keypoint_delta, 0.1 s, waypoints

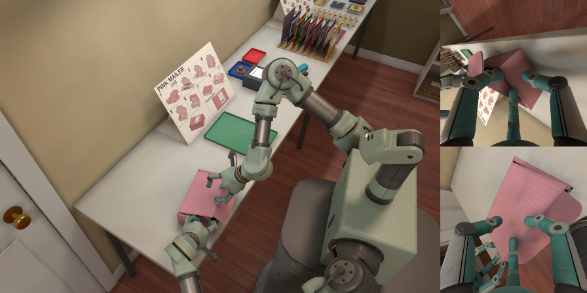R -14 982 658, -54 82 18, 78 57 -25, 44, tips 0 -31 147, 26 14 146, -26 14 147. L -62 1035 542, 20 69 69, -20 72 -66, 36, tips 0 26 147, 23 -15 147, -22 -12 146. Base. Camera 1105, 0 75 66, 100 0 0

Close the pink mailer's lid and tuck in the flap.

R502506499496496502503501500t500500500i501502501m499501500 L501509501503499499502507494t500500500i497520495m496503502 B499500500
